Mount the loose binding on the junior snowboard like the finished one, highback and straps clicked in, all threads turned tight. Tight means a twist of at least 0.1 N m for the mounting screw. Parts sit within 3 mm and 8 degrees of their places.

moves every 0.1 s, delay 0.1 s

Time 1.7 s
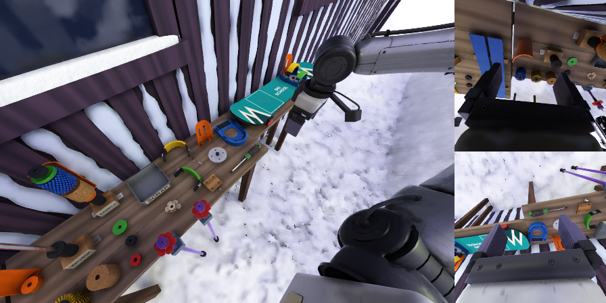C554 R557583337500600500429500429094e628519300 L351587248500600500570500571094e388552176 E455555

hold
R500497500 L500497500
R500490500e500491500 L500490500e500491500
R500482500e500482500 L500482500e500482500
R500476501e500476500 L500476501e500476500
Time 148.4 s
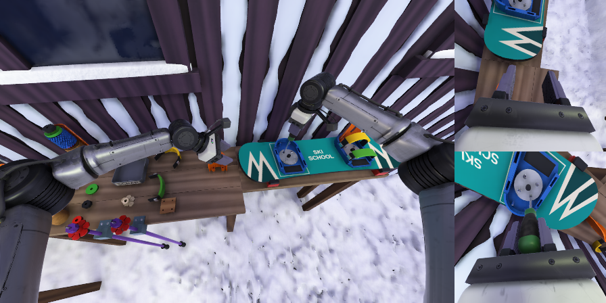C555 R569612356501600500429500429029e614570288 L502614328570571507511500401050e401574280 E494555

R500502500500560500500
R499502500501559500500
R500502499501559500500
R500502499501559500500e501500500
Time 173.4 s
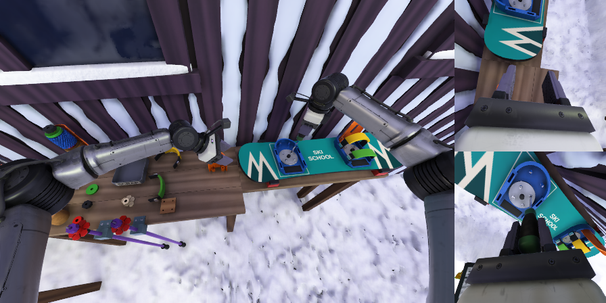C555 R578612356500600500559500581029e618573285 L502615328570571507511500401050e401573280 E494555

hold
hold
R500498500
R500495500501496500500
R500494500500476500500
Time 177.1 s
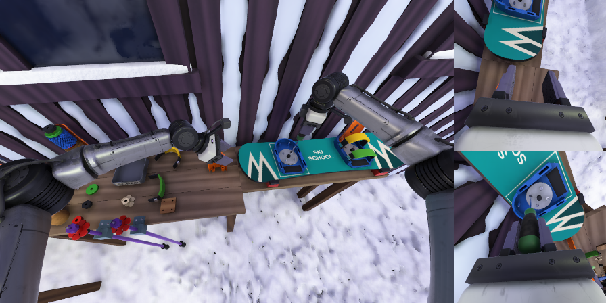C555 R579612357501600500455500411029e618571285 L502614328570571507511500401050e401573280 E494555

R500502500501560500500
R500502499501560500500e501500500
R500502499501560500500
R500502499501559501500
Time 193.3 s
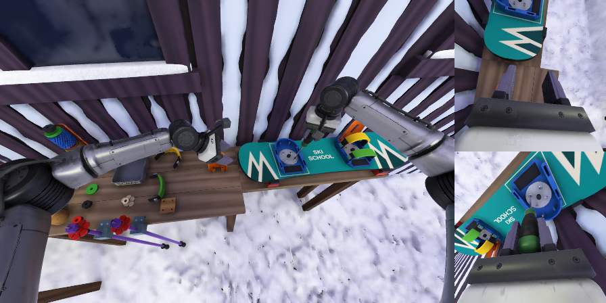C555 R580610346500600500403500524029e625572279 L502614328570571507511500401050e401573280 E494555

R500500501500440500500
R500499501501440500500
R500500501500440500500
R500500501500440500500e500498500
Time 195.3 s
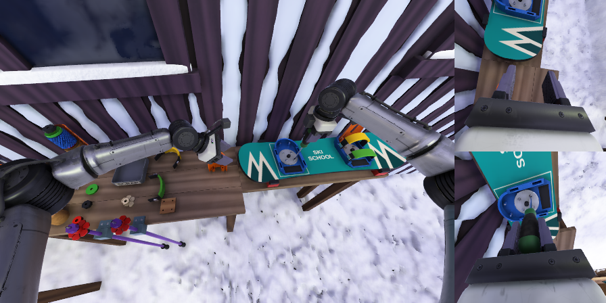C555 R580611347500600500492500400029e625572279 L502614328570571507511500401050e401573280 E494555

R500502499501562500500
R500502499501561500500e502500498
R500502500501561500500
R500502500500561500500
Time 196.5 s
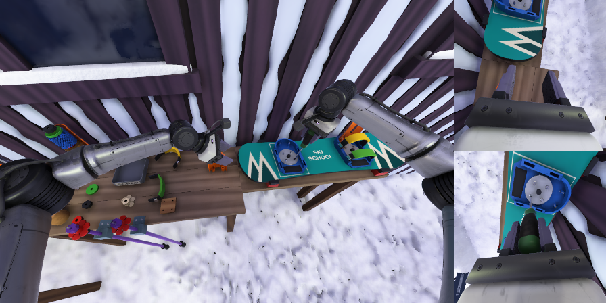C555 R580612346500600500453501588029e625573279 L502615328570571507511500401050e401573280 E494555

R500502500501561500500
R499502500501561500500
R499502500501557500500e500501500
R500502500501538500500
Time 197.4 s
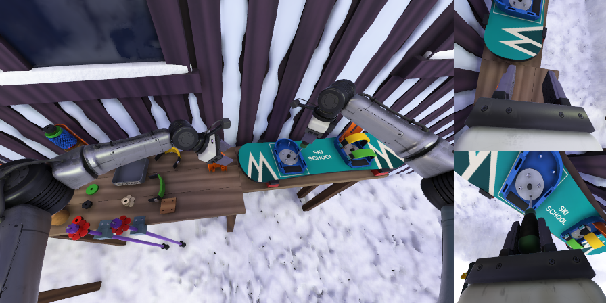C555 R579612346500600500556500583029e625574279 L502614328570571507511500401050e401573280 E494555

R500495500500477500500
R501497500500455500500
R501499500500443500500e502497498
R501500500500440500500
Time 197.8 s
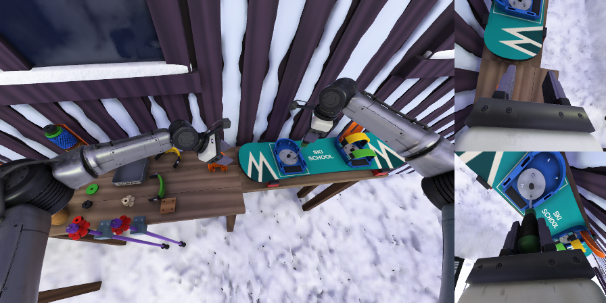C555 R579610346501600500537500593029e625573279 L502614328570571507511500401050e401573280 E494555

R501500500499440500500
R501501500499440500500
R500500500500440500500e501498499
R501500500500440500500
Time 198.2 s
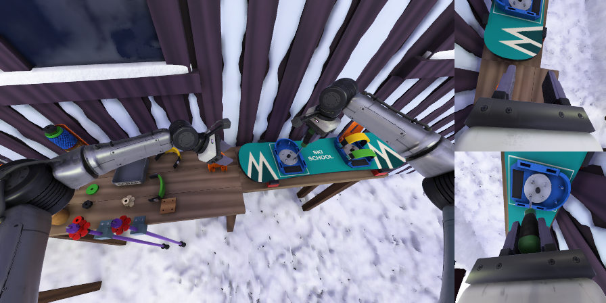C555 R580611346500600500446500584029e625573279 L502615328570571507511500401050e401574280 E494555

R501499501500440500500
R501500501500440500500
R500500501500440500500e501497499
R500500500500440500500
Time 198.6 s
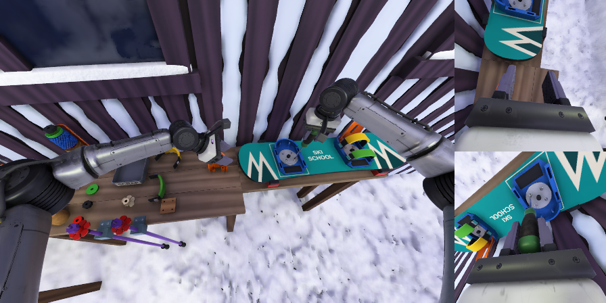C555 R580611346500600500403500524029e625573279 L502615328570571507511500401050e401574280 E494555

R500499501500440500500
R500499501500440500500
R499500501500440500500e499499501
R499500500500440500500
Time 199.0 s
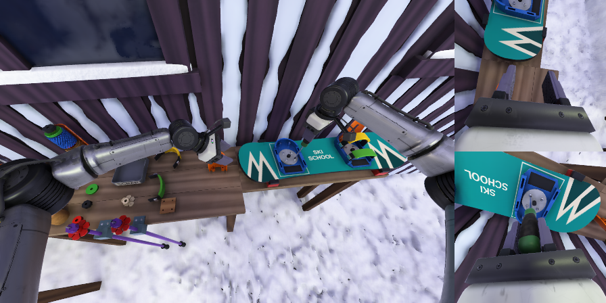C555 R580610347500600500418500443029e625572279 L502614328570571507511500401050e401573280 E494555

R499500500500440500500
R500500500500440500500e501497499
R500500501501440500500
R500499501501440500500
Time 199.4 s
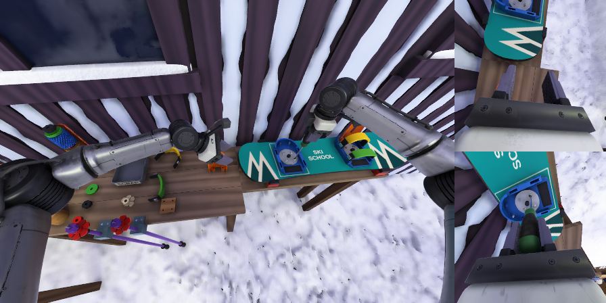C555 R580611347500600500501500400029e625571279 L502614328570571507511500401050e401573280 E494555

R499500500500440500500
R499500499500444499500
R499504500500464500500e500500500
R500506500500490500500e500500500
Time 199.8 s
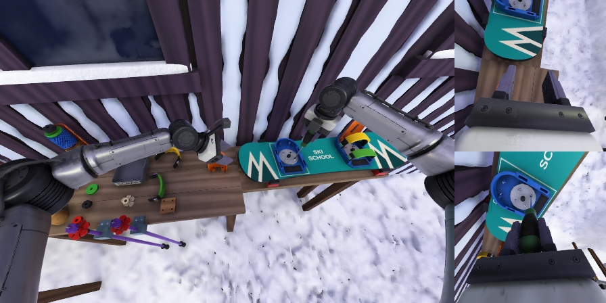C555 R580610347500600500575500434029e625572279 L502614328570571507511500401050e401573280 E494555

R501505500500521500500
R500502500500545500500
R500502500500558500500e501500499
R500502500500561500500
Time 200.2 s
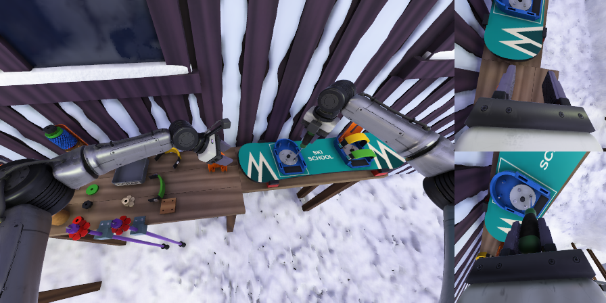C555 R580612347500600500562500421029e625573279 L502615328570571507511500401050e401574280 E494555

R501502500501561500500
R500502500501561500500
R500502500501561500500e501500499
R500502500500561500500
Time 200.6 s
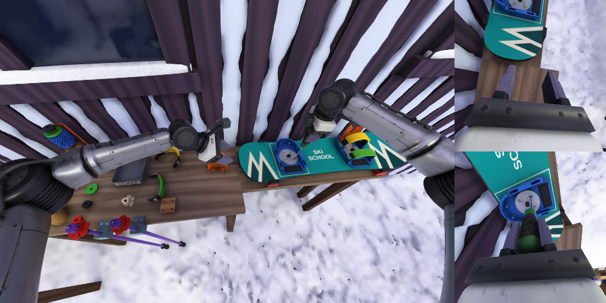C555 R580611347500600500492500400029e625572279 L502614328570571507511500401050e401573280 E494555

R500502499501561501500
R500502499501561501500
R500502499501561500500e502500498
R500502500500562500500
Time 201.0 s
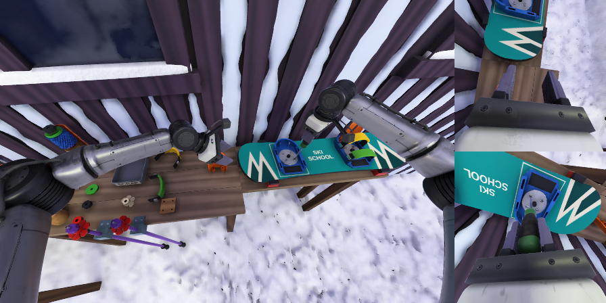C555 R580612346500600500413500450029e625573279 L502615328570571507511500401050e401573280 E494555

R499502500501561500500
R499502499501561500500
R499502499501561500500e501501499
R500502500501562501500
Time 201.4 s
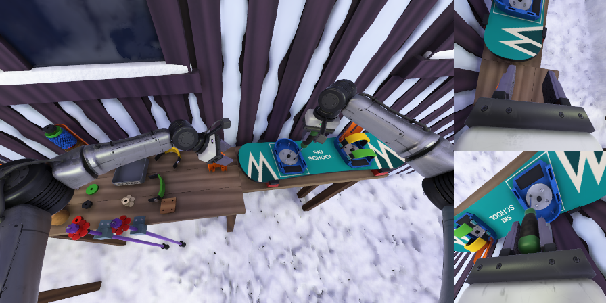C555 R580612346501600499403501522029e625573279 L502614328570571507511500401050e401573280 E494555

R500502500501561501500
R499502500501561500500e501501499
R499502500501561500500
R499502501501561500500
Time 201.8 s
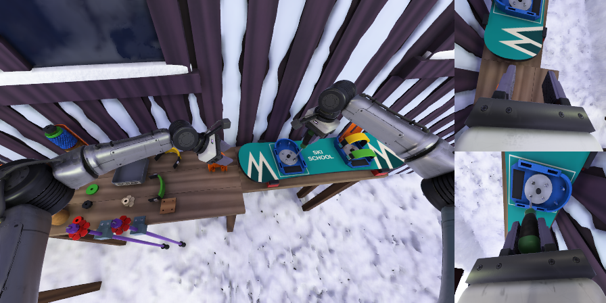C555 R580612346500600500463500593029e625574279 L502615328570571507511500401050e401573280 E494555

R499502501501561500500e500500500
R499502501501557500500
R500502500501537500500
R500502500501515500500
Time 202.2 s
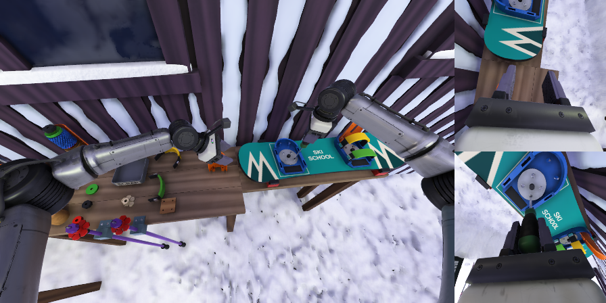C555 R579612346500600499545500589029e625573279 L502614328570571507511500401050e401573280 E494555

hold
hold
R500498500
R500495500500496500500
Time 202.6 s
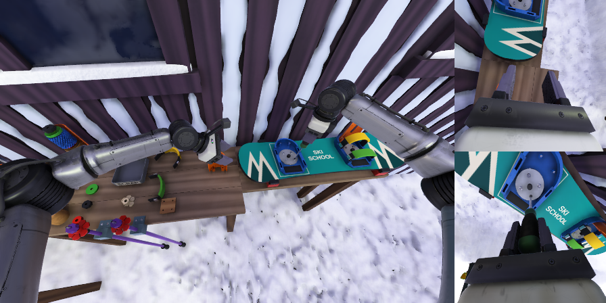C555 R579612346500600500556500583029e625574279 L502614328570571507511500401050e401573280 E494555

R500495500500477500500
R501497500500455500500
R501499500500443500500
R501500500500441500500e502497498
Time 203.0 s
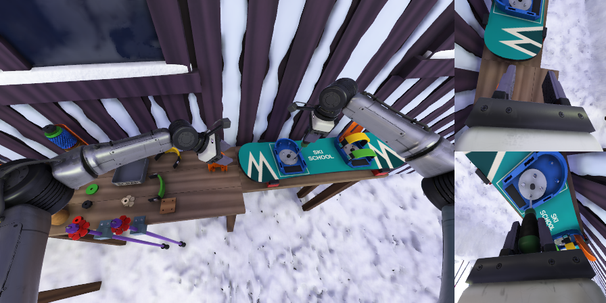C555 R580610346500600500517500599029e625573279 L502614328570571507511500401050e401573280 E494555

R501500500500440500500
R501499500500440500500
R501500501500440500500
R500501501500440500500e500498500
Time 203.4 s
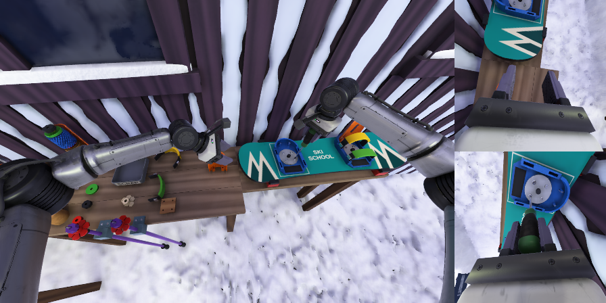C555 R580610346500600500445500584029e626573279 L502614328570571507511500401050e401573280 E494555

R500500500500440500500
R500499500500440500500
R501500501500440499500
R500500501500440499500e500497500
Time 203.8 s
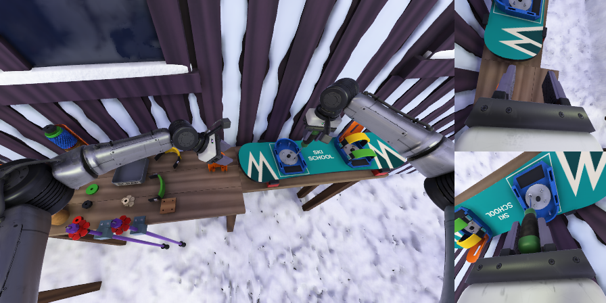C555 R580611346500600500400500503029e626573279 L502614328570571507511500401050e401573280 E494555

R500500501500440500500
R500499501500440500500
R500500501500440500500
R499500501500440500500e499498501
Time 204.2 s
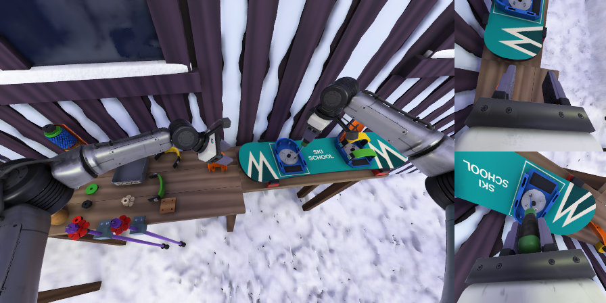C555 R580610347500600500432500426029e625572279 L502614328570571507511500401050e401573280 E494555

R499500501500440500500
R499499500500440499500
R500501500500440499500
R499500500500440500500e500498500
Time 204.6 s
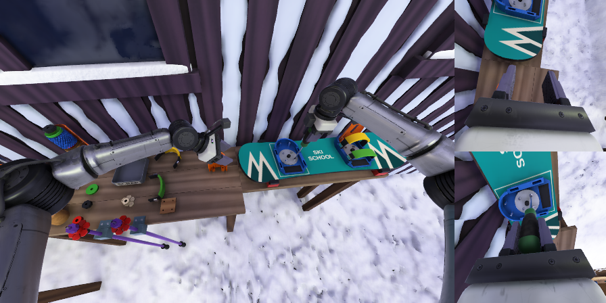C555 R580611347501600500512500401029e625572279 L502614328570571507511500401050e401573280 E494555

R499500500500441500500
R499499500500444500500
R500503500500464500500
R500506500500489500500
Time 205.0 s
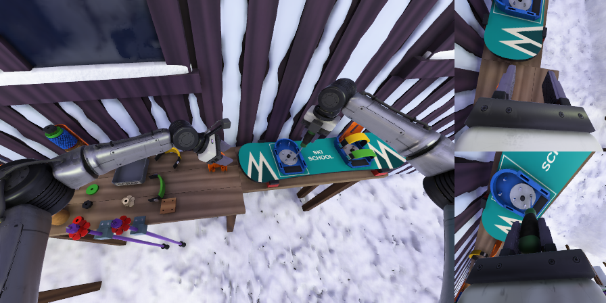C555 R580611347500600500575500433029e625572279 L502615328570571507511500401050e401574280 E494555

R501505500500520500500e501500499
R501503500500544500500e501500499
R501502500500557500500
R500502500501560500500
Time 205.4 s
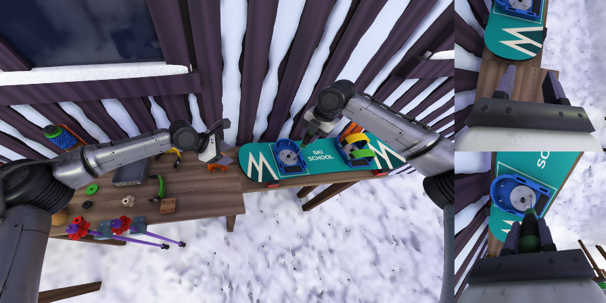C555 R580612347500600500562500422029e625572279 L502615328570571507511500401050e401574280 E494555

R500502500501560500500e501501499
R500502500500559500500
R500502500500560500500
R500502499501560500500e502501498
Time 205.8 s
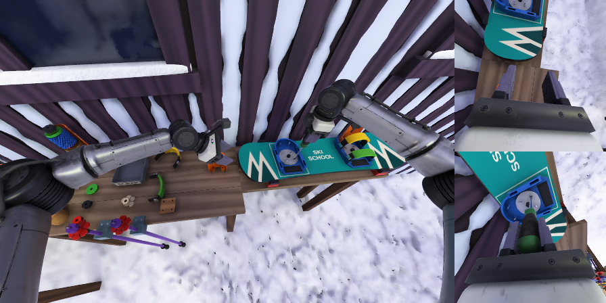C555 R580612347500600499473500404029e625572279 L502614328570571507511500401050e401573280 E494555

R500502499501560500500
R500502499501559501500
R500502500501559501500e502500498
R500502500501560500500
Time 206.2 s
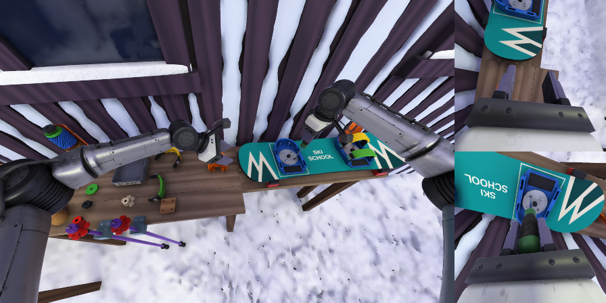C555 R580612346501600500415500447029e625573279 L502614328570571507511500401050e401573280 E494555

R499502500501560500500
R499502500501560500500
R499502500501560500500e501501499
R500502500501560500500
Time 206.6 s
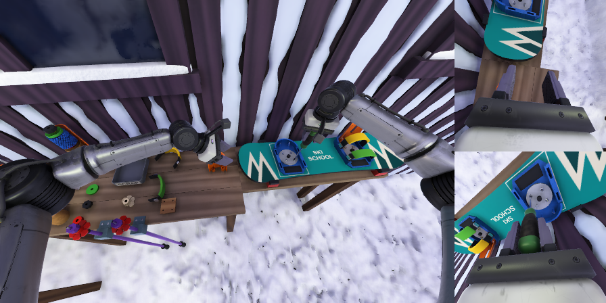C555 R580612346501600499407501537029e625574279 L502615328570571507511500401050e401574280 E494555

R500502500501559500500
R499502500501560500500
R499502500501559500500e501500499
R499502500501559500500
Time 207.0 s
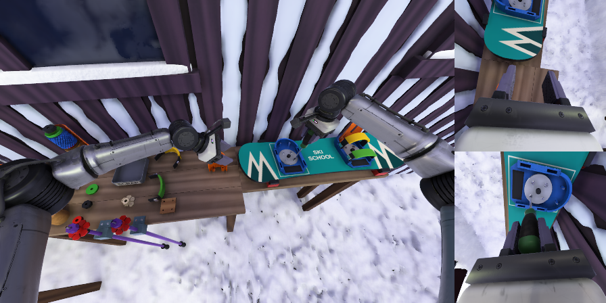C555 R580612346500600499466501594029e625574279 L502614328570571507511500401050e401573280 E494555

R500502500501559500500
R499502500501556500500
R499502500501537500500
R500502500501515500500
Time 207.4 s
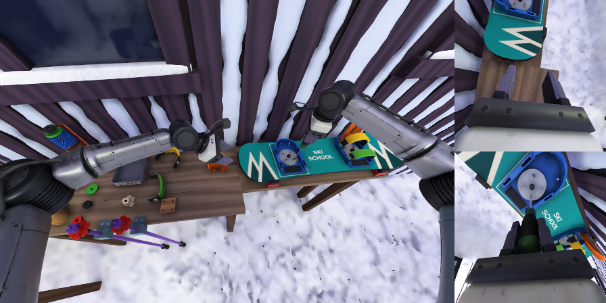C555 R580612346500600500542500591029e625575279 L502615328570571507511500401050e401573280 E494555

hold
hold
R500498500
R500495500500497500500
R500495500500479500500e500493501
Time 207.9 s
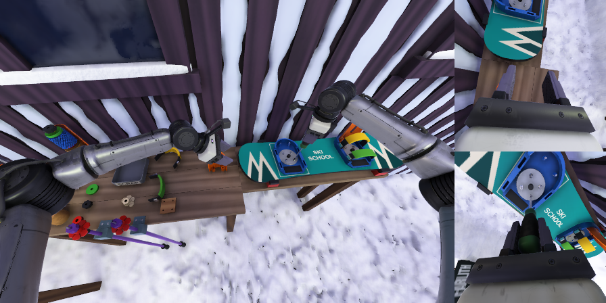C555 R580612346500600500547500588029e625575279 L502615328570571507511500401050e401573280 E494555

R500498501500458500500
R501499500500448500500
R501500499500445500500
R501500500500445500500
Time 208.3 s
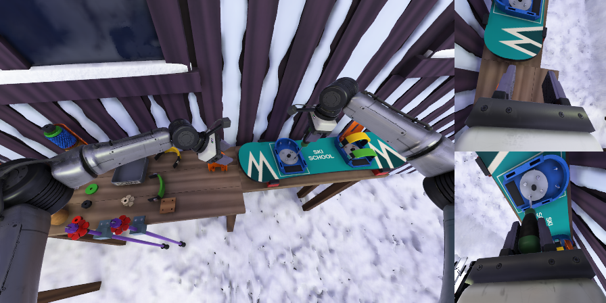C555 R580610346500600500500500600029e625573279 L502614328570571507511500401050e401573280 E494555

R501500500500445500500e501497499
R501500500500446500500
R501501500500449500500
R500504500500467500500
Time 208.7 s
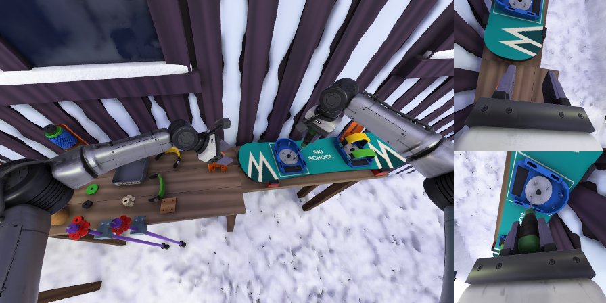C555 R580611346500600500430500571029e626573279 L502614328570571508511500401050e401573280 E494555

R500506500500489500500
R499504500500511500500
R499502501500527500500
R499502500501534500500
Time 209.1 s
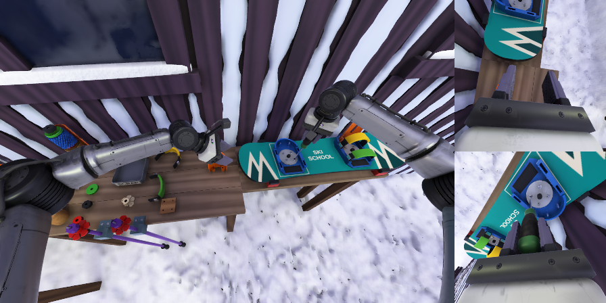C555 R580612346500600500413500550029e626574279 L502615328570571507511500401050e401573280 E494555

R499502500501534500500e501500499
R500502500501522500500
hold
R500502500501503500500
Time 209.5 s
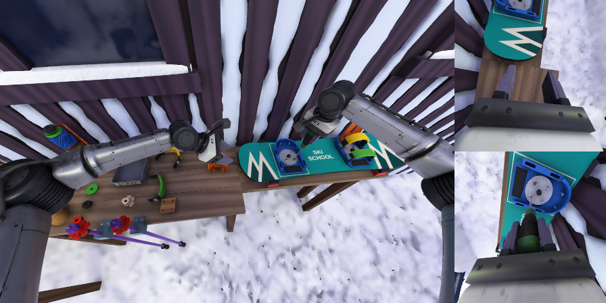C555 R580612346500600500443501582029e625574279 L502615328570571507511500401050e401573280 E494555

hold
hold
R500502501500516500500
R500502501500528500500
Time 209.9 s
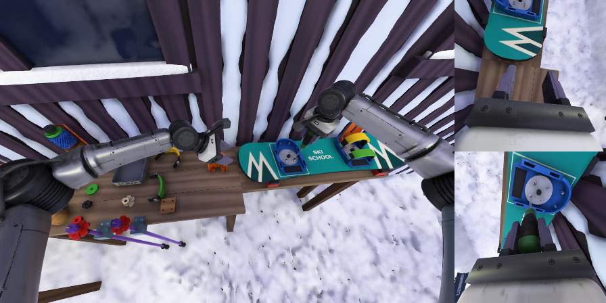C555 R580612346500600500444500583029e625574279 L502614328570571507511500401050e401573280 E494555

R500502500501522500500
R500502500501510500500
R500502500
hold
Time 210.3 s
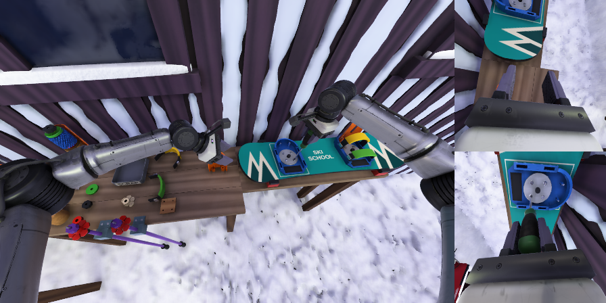C555 R580612346500600500466500594029e625574279 L502614328570571507511500401050e401573280 E494555

R500501500
R500495500
R500488500501498500500
R499487500500479500500e500493500
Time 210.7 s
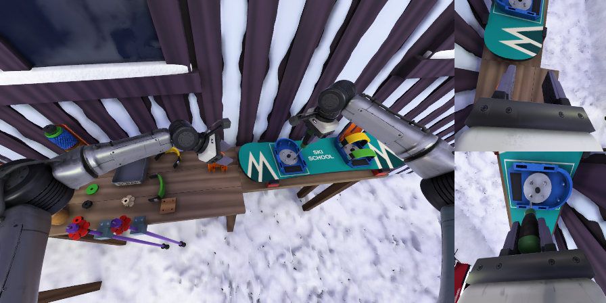C555 R580612346500600500467500594029e625574279 L502615328570571507511500401050e401573281 E494555

R498491501500458500500e500493500
R496499500500446500500e499498501
R495501499499444500500e498498502
R495500499499444500500
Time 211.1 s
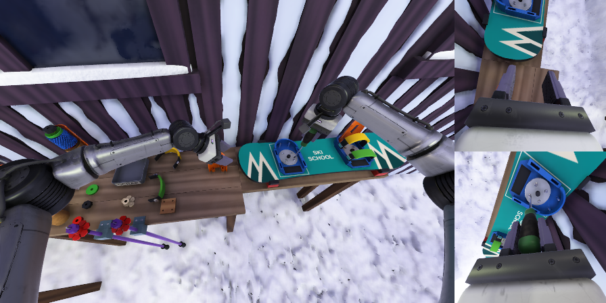C555 R579609346500600500420500560029e625572279 L502615328570571507511500401050e401573280 E494555

R496500501500444500500
R496500501500443500500
R496501500500443500500
R495500500500443500500e497498503
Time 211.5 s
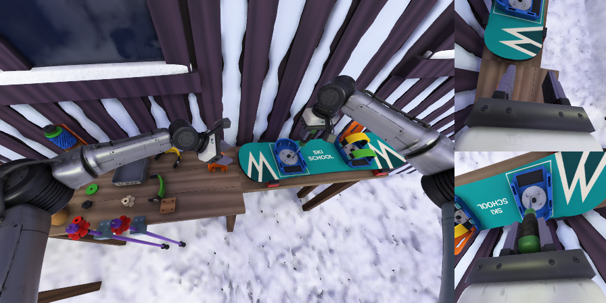C555 R577609346500600500401500484029e624572280 L502614328570571507511500401050e401573280 E494555

R495500500500444500500e498496502
R495500501500444500500
R496501500500443500500
R495501500500443500500
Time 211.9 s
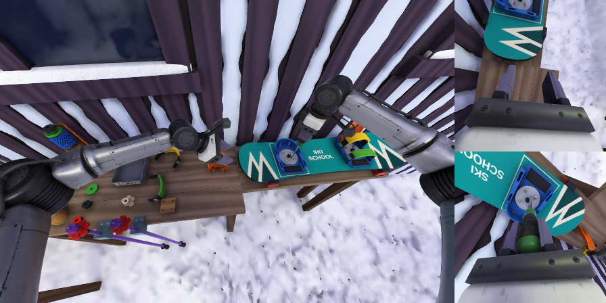C555 R575609346500600500444500417029e623571281 L502614328570571507511500401050e401573280 E494555

R495500500500443500500
R495500500500444500500e497497503
R495500500500444500500e498496502
R495500500500443500500e498496502
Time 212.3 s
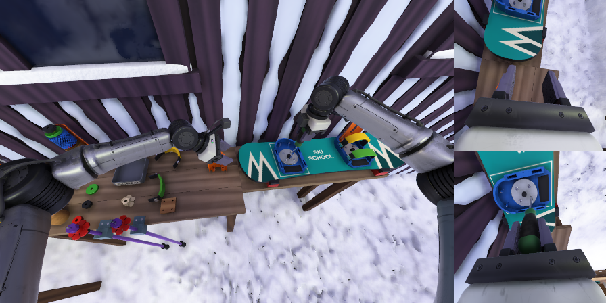C555 R573609346500600500521500402029e622572282 L502614328570571507511500401050e401573280 E494555

R494500499500443500500
R494499499500443500500
R495500499500443500500
R496500499500443500500
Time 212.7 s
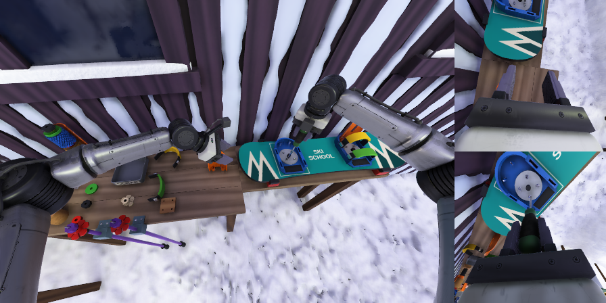C555 R570608346501600500585499448029e621570282 L502613328570571507511500401050e401573280 E494555

R497500499500444501500e500498500
R499500499500444500500
R500501500500447500500
R500505500500466500500
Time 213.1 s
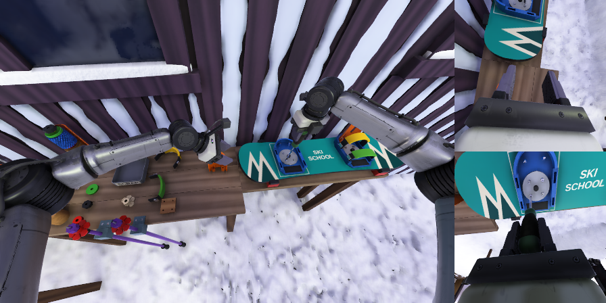C555 R569610345500600500597500526029e621571283 L502615328570571507511500401050e401573280 E494555

R500507500500490500500
R500506500500520500500
R500503501500543500500e500500500
R500502501500555500500
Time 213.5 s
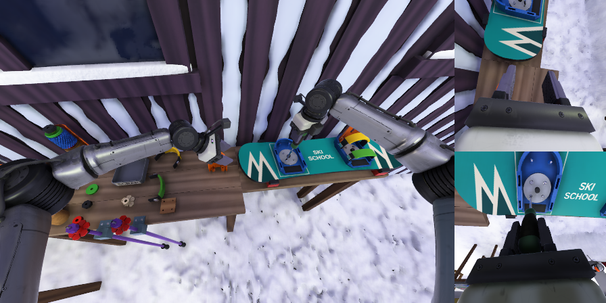C555 R569611345500600500594500534029e621572283 L502614328570571507511500401050e401573280 E494555

R500502500501558500500
R500502500501558500500
R500502500500558500500e501499499
R501502501500557500500
